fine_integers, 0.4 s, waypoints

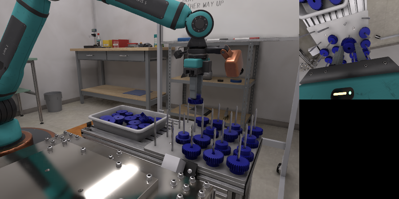R 921 83 143, 0 0 -100, 33 94 0, 34. Camera 960 -615 300, -27 93 -25, 96 28 -1
92081,8310,14334,-5272,-30960,22,3436

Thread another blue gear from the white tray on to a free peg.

92116,8354,13356,-5053,-30964,-24,2623
